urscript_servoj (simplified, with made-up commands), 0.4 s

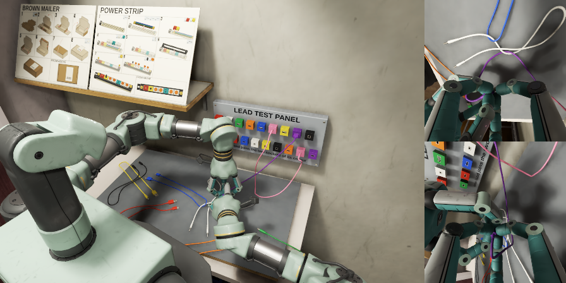R joints 59 30 -90 125 11 -72 -75, 510 43 103, 76 57 -31, -34 -6 -94, 4, tips 0 -11 133, 9 5 133, -5 7 131. L joints 89 19 -92 86 -118 105 71, 517 46 98, -8 -5 -100, 80 59 -9, 8, tips 0 10 131, 12 -6 131, -11 -5 131. Torso joints 327. Base. Camera -73 -357 799, 66 50 -56, 57 -82 -6
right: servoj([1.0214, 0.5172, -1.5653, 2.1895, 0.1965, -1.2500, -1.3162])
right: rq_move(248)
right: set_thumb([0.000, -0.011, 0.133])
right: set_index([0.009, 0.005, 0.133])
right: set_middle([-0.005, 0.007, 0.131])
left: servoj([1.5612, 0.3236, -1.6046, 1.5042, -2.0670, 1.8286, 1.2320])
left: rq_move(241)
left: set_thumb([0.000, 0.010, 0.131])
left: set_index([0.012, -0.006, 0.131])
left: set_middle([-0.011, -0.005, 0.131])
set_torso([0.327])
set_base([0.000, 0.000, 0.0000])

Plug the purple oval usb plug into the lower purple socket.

right: servoj([1.0215, 0.5160, -1.5646, 2.1888, 0.1972, -1.2506, -1.3157])
right: rq_move(255)
right: set_thumb([0.000, -0.008, 0.131])
right: set_index([0.004, 0.002, 0.130])
right: set_middle([-0.005, 0.003, 0.130])
left: servoj([1.5604, 0.3225, -1.6047, 1.5043, -2.0676, 1.8277, 1.2342])
left: rq_move(238)
left: set_thumb([0.000, 0.012, 0.131])
left: set_index([0.014, -0.006, 0.131])
left: set_middle([-0.012, -0.005, 0.131])
set_base([0.000, 0.000, 0.0002])
